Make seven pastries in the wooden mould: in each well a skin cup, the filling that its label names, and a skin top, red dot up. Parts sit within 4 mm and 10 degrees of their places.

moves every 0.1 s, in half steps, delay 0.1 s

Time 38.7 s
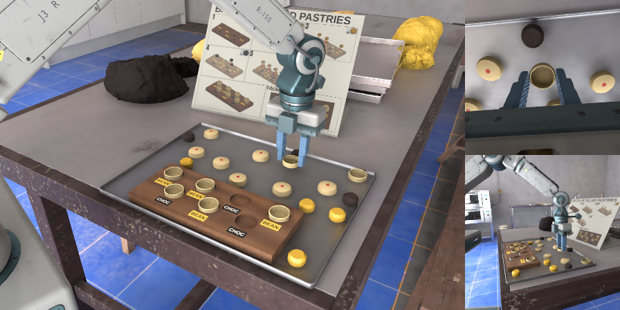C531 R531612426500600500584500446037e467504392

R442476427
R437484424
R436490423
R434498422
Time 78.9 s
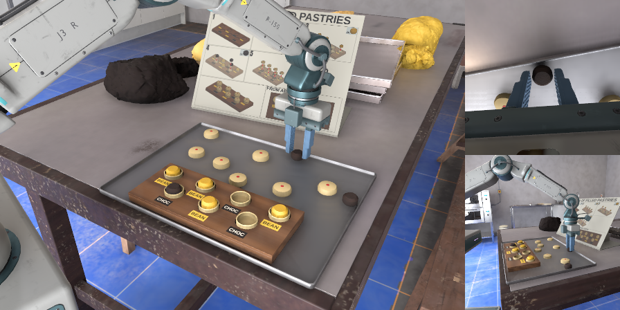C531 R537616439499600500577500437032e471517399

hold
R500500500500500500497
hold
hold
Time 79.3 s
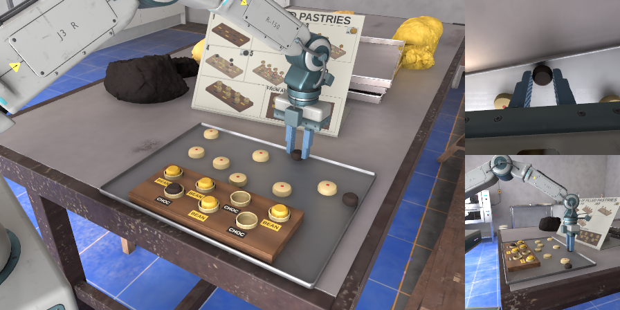C531 R537616439500600500577500437028e471517399

R500498500
R500484500
R497470497500500500496
R483460477501500498509
R467462455e467434480
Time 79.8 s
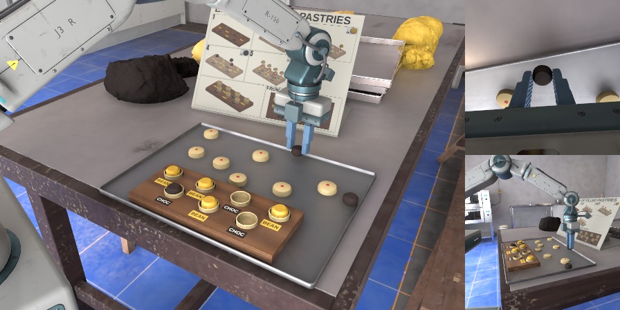C531 R537612439500600500577500437027e470515398

R451466433500500500500e459424471
R444474424
R440480416
R439484413
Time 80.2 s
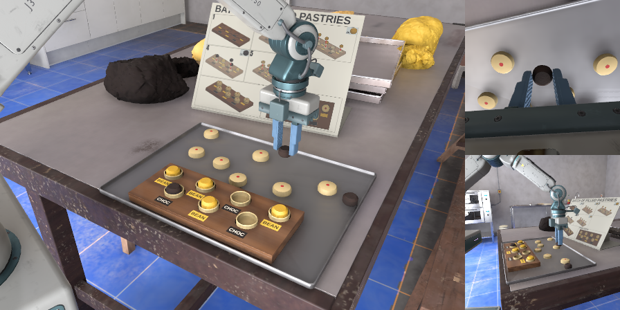C531 R527606425500600500577500437028e463500393

R439492413
R438496415
R440500416
R441502419
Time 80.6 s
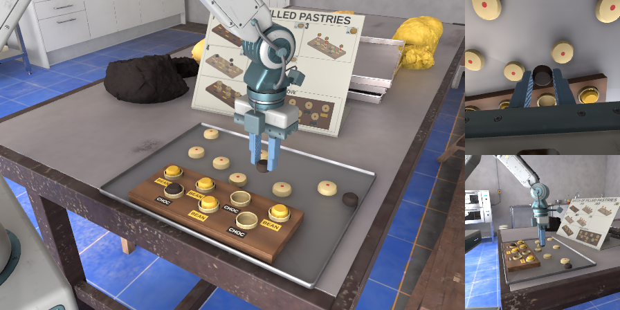C531 R514604408500600500577500437028e455488383

R450506430
R461510447
R478508471
hold
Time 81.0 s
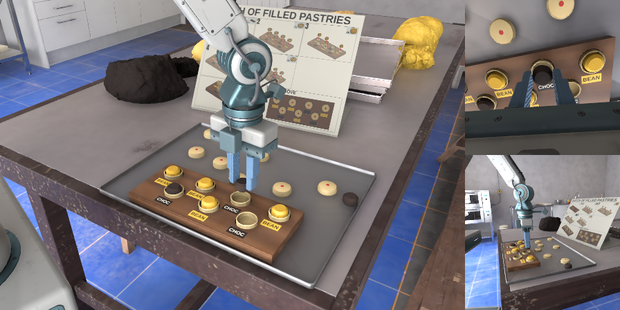C531 R504606395500600500577500437028e451481376

hold
hold
R500514500
R501526498
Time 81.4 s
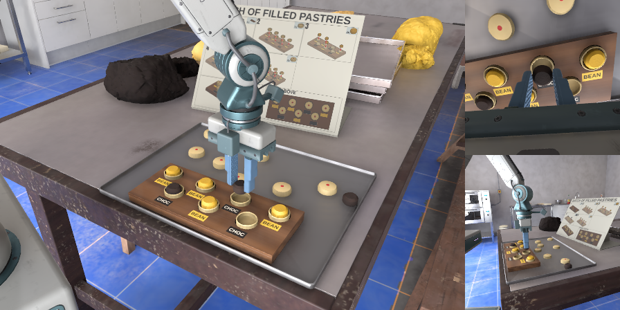C531 R504606395500600500577500437028e450481375

R501530498
R500520500
R497512501
R499506502500500500510
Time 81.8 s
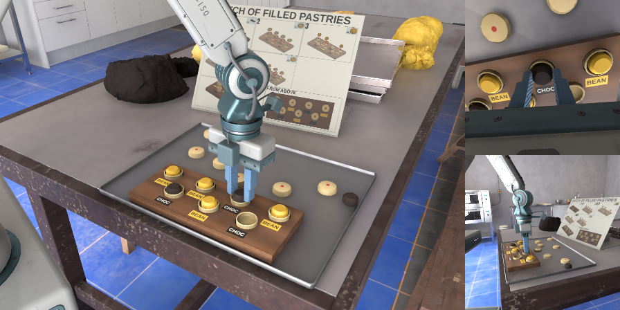C531 R504611395500600500577500437028e453483377

R502502501500500500508
R502498501
R500484500
R504470499
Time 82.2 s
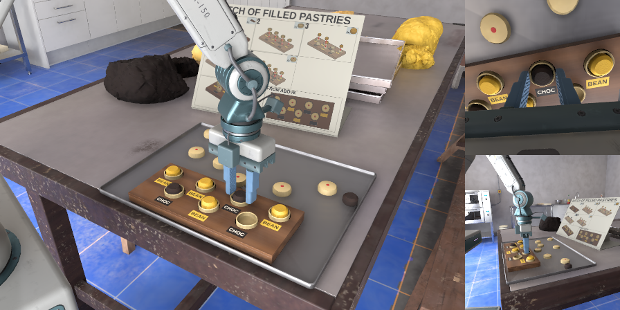C531 R504612395500600500577500437036e454483377

R529470502
R558482505
R582494507
R593498507e548536514
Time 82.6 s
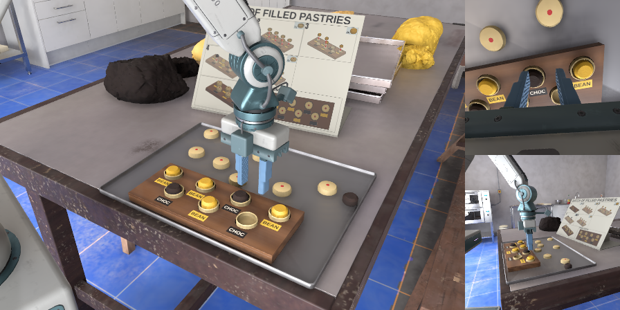C531 R511607396500600500577500437036e454483376

R597500506e552544516
R599504507
R599506508
R597508508
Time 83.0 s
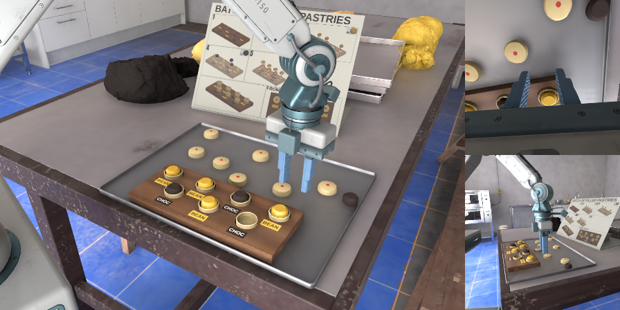C531 R531607396499600500577500437036e464491379

R596510510
R593514507
R578514506
R560514504
